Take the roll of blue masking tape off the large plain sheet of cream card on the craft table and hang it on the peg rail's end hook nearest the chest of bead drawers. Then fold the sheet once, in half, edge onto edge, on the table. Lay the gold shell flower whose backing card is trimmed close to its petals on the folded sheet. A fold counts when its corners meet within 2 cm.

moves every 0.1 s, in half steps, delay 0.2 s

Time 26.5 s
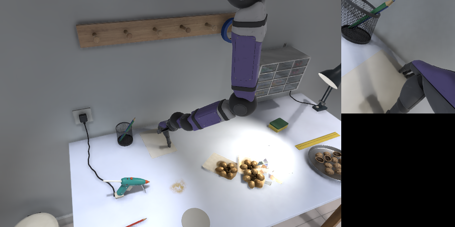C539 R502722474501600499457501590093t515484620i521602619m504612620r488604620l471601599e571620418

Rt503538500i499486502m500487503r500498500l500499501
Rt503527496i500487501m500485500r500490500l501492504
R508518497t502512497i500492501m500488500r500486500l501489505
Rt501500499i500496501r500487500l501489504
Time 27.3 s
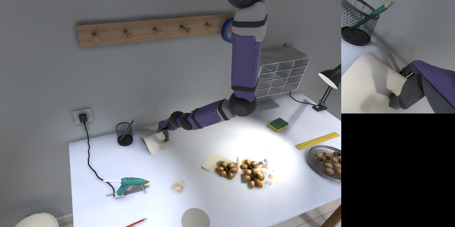C539 R501721475500600499457501590051t515522621i521582624m503593623r488586620l472587605e571620418

Rt500494501i500502500r500498500
hold
Rt500496501l500499500
R504502497500500500500t500501500i500500499m500493500
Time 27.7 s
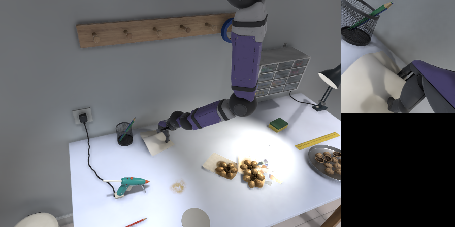C539 R501721475500600499457501590060t515513621i521583624m504593622r488583620l472584606e571620418

R506504496498500499500t501512499i499495500m500490500
R506504496497500496500t502525495i499486499m500489499r500498500l500499500
R504496495t502529493i499483499m500489499r500497500l500498501
R504488495i500485498r500496500l500497501
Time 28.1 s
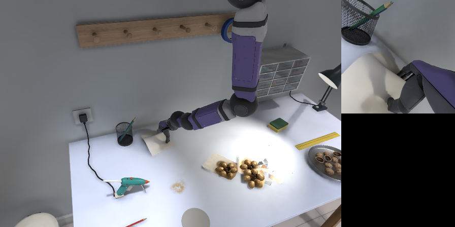C539 R502721474500600498457502590053t515516621i521582623m504586622r488582620l472583606e571620417

R503484499t501515496i500487498m500492500r500494500l500494501
R500484500i500490498m500493500r500494500l500494501
R500484500t501510497i500488498m500490499r500491500l500491501
R500486500t501510497i500488498m500491499r500491500l500491501
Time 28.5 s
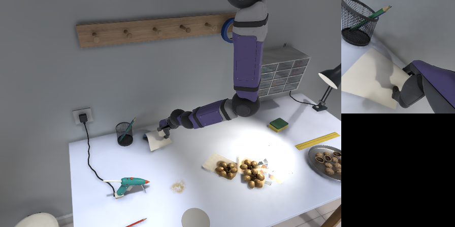C539 R503718474502600498457503590016t517540616i521567622m504574622r488577620l472578607e573619417

R500486500t501510496i500489497m500492499r500491500l501492500
R500488500t501509496i500490497m500494499r500493500l501493500
R500488500t501510496i500490497m500495499r500494500l500494500
R500490500
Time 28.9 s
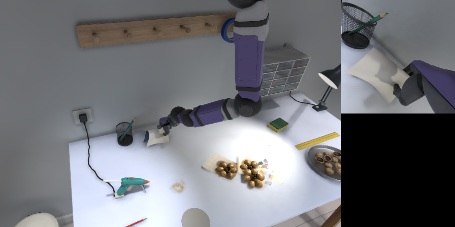C539 R502715474501600498457503590001t517546615i521559621m504564621r488566620l472568608e575619416

Rt501510496i499489498m500496500r500496499l500497500
Rt501511495i499487497m501495500r500496499l500497500
Rr500496500l500497500
Rt501512495m500494499r500495500l500495500
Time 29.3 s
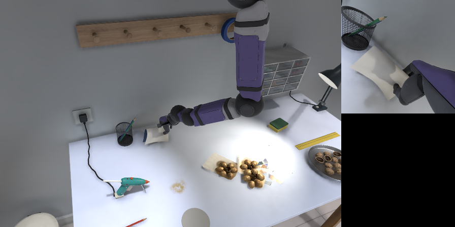C539 R502713474502600498457503590000t517545617i521559622m504560621r488561620l472562608e576619416

Rt500507498i500490497m500496499r500495500
Rt499502500i500493498m500498500l500497500
Rt499499502i500495499r500497499l500498500
Rt499498502i499496499m500500501
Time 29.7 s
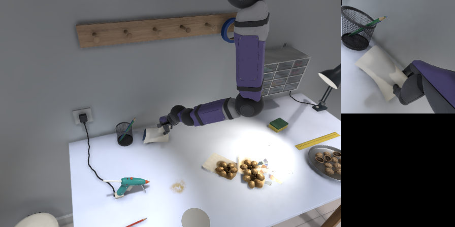C539 R502713474502600498457503590000t517544618i521558622m504558622r487557620l472557608e576619416

Rt499497502i500498500m500501501
Rt499498501r500498500l500499500
Rr500498500l500498500
Rt499500500r500498500
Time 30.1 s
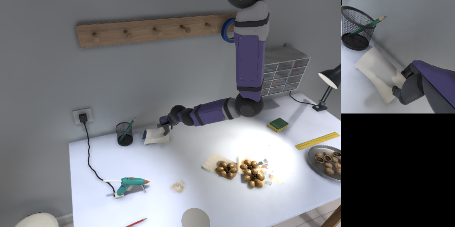C539 R502713474502600498457503590003t516540621i521557622m504559622r487555619l472556607e576619416

Rt499500500
Rt499499500i500499500r500500501l500501500
R500502500t499496500i500503500m500503500r500505500l500506501
Rt499493500i500507501m500506500r500511500l500509501
Rt500493500i500508501m500507500r500509500l501509500
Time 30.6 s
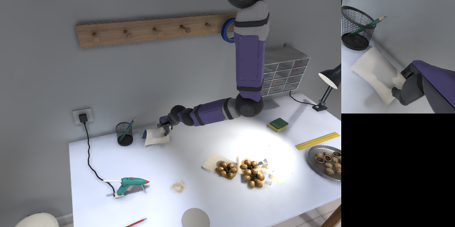C539 R502713474502600498457503590006t516537621i521557622m504559622r487554620l472555607e576619416

Rt500494500i499506500r500508500l501506500
Ri499504500l501505500
Rt500498501l500505500
hold
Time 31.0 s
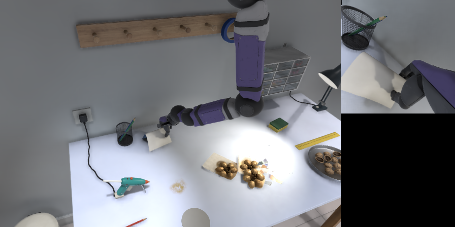C539 R502713474502600498457503590022t515529622i521566623m504566623r487564620l473564608e576619416

R500502500t501495500i500506499m500505500r500505500l500506500
Rt501495500i500506500
R500502500t501495500
Rt500499500i500499500
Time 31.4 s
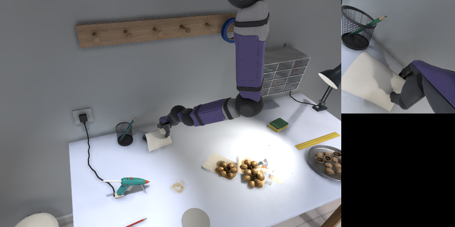C539 R502714474502600498457503590028t515526622i521569623m504567623r487567620l473570608e576619416

Rt500495500i500504500m500507500r500507500l500507499
R500502500
Rt500494500i500507500m500508500r500509499l500508499
R500502500t500491500i500509500m500509500r500510499l500509498
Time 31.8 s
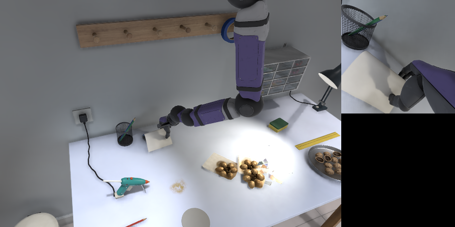C539 R502714474502600498457503590037t515521622i521574623m504573623r487572620l473574608e575619416

hold
hold
hold
hold
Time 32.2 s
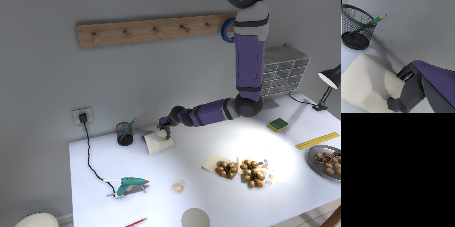C539 R502714474502600498457503590057t515512622i521584623m504584623r487584619l473585605e575619416

R500498500t500492499i500507499m500508500r500507500l499506498
R500494500t500490500i500509499m500510500r500509500l499508497
R496486498r500508500
R490478493t500496500
R476472486502504501500
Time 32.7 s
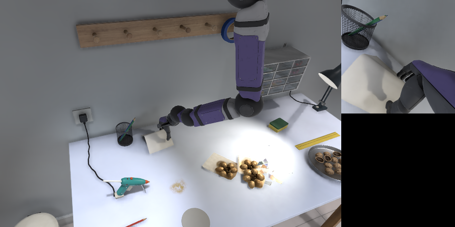C539 R502714474502600498457503590072t515504622i521591622m504591623r487591619l472591604e575619416

R457468479503508504500
R453472478503508504500
R467480482502506501500
R483490490
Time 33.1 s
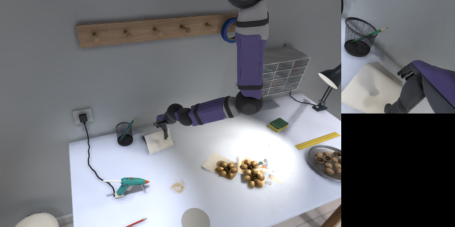C539 R497708471500600499460501592079t515500622i521594622m504595623r487595619l472594602e576619420

hold
hold
hold
hold
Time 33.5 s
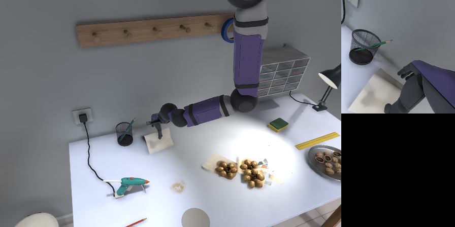C539 R492705469500600500462500593079t515500622i521594622m504595623r487595619l472594602e573620423

R498506499500498500500
R496514498502494501500
R494526499502490501500
R496534500500488500500
R496534500500490500500
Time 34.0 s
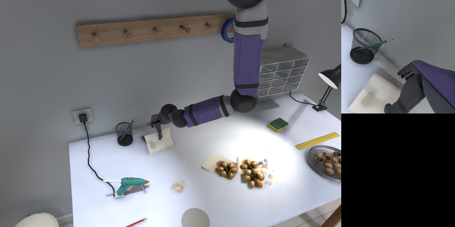C539 R492707469500600500460500592079t515500622i521594622m504595623r487595619l472594602e573620423

R497528501
R497518501
R500510500t500504500i500496501m500495500r500495500l500497501
Rt500512500i500488501m500488500r500487500l501490504
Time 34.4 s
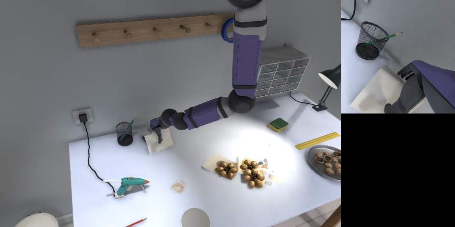C539 R491714469500600500454500589079t515500622i521594622m504595623r487595619l472594602e571620422

R500496500i500488501m500488500r500487500l501491503
R498494499t500510500i500488500m500488500r500487500l500493502
R500494500t500507500i500488500m500488500r500488500l500490502
R500494500i500487500m500488500r500488500l500490502
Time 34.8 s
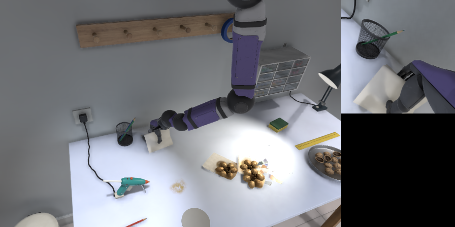C539 R491714469500600500455499589061t515509622i521584623m504585623r487584619l472587605e570620423

R502494501t500506500i500488500m500488500r500488500l500493501
R500494500t500507500i500488500m500488500r500488500l500490501
R500494500t500509500i500494500m500495500r500495500l500490501
R500494500t500509500i500494500m500495500r500496500
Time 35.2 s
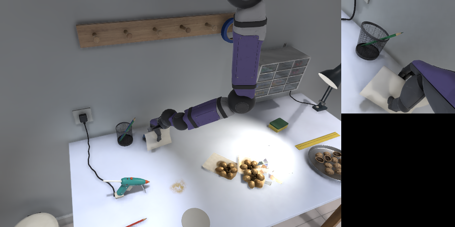C539 R491713469500600500454500589040t515516622i521571623m504571623r487570619l472576607e571620422

R500494500t500512499i500496499m500497500
R500494500t500505498i500495499m500498499r500495500l500498500
R500494500t501516495i500489498m500495499r500493500l500491499
R500496500t503524490i500484495m500492497
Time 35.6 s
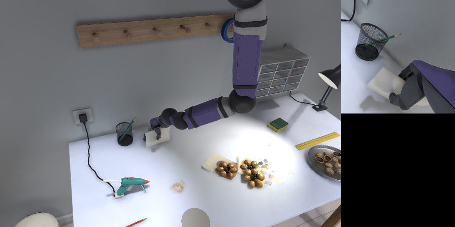C539 R491712469500600500455499589020t515527622i521562623m504562623r487562619l472566608e572620422

R500496500t503525489i499484495m500492497
R498496499t502519492i499488496m500492498r500496500l501495500
Rt502514494i499489496r500496500
Rt502511496i500490496m500496500r500495500l500495499
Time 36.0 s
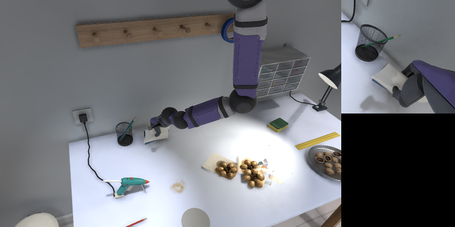C539 R491711469500600500455499589000t516540618i521554621m504555620r487556619l472558607e572620422

Rt501507498i500492497r500495500l500495499
Rt500504500i500494498m500498500
Rt500502501i500495499
Rt500500501i500496499m500500501l500499500
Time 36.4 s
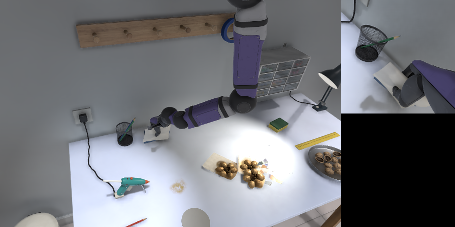C539 R491711469500600500454500589000t516540619i520554621m504553621r487551620l472553607e572620422

Rt500500501m500500501r501498500l500499500
Ri500498499
Rt499500500
Rm500499500
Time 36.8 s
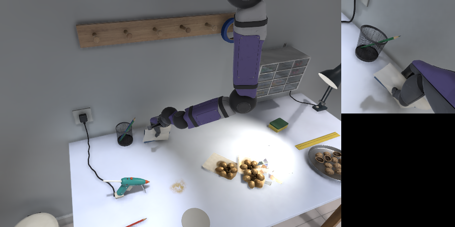C539 R491711469500600500455500589001t516537621i521553620m504553622r487549620l472551606e572620422

hold
R502496501
R503492499498500499500t500501500
R504488495493500497500
R506484492486500493500t500500501
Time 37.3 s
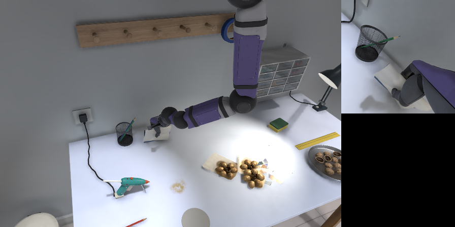C539 R491710469500600500454500589001t515536621i521552620m504552622r488548620l472550606e572620422

R510488489478502490500
R514494484471504486500t500501500
R513496482467502485500
R515496483468502483500
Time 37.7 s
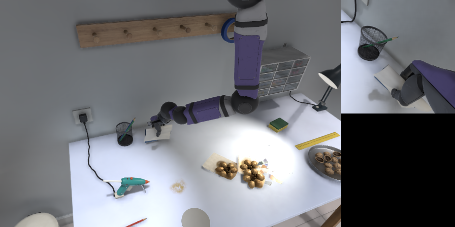C539 R493708467504599490455511589002t515535622i521552620m504552622r488548620l472550606e573620421

R515498483468502483500
R515500483466504484500
R516502481466504484500
R516506481467502485500
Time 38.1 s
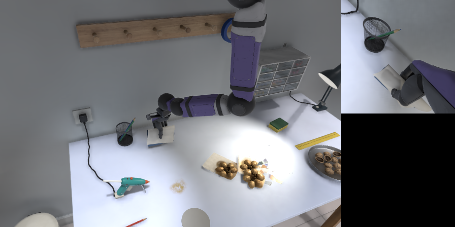C539 R497707461517592464461540583002t515535622i521552620m504552622r488548620l472550606e567620418

R517512479467502486500
R517514482465504486500
R517514482467504485500
R517516484467502485500
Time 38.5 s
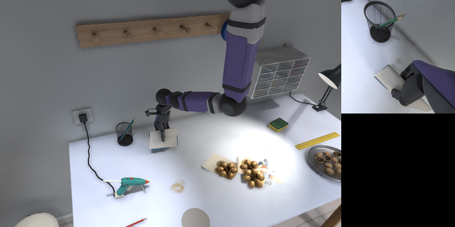C539 R500708456525579444468561572002t515535622i521552620m504552622r488548620l472550606e562621419

R516518481467502486500
R512518488467502486500
R509520491468502487500
R504518497474502490500
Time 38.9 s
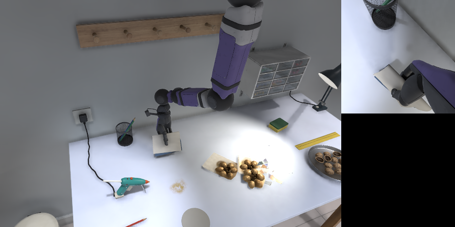C539 R504710451531560426477580556002t515535622i521552620m504552622r488548620l472550606e551622429

R502512496481500493500
R499506497490500498500
R498502499496500498500
hold
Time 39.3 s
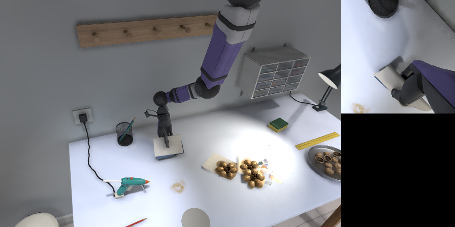C539 R505713450534542416484591539002t515535622i521552620m504552622r488548620l472550606e541619444

hold
hold
Rm500500501
Rt500496500i501507502m500508502r499507501l498508502
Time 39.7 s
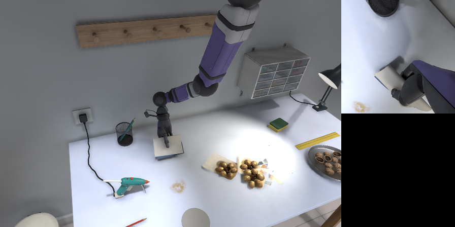C539 R505713450535540415485591538002t515535622i521552620m504552623r488548620l472550606e540618445

Rt500487500i501519503m500517501r499519501l498520502
Rt500482500i500521503m500525500r499526500l500527501
Rt500484499i499519500r500520499
Rt500491499i500512499m500512499r501510499
Rt500497499i500506499r501507499l501506499
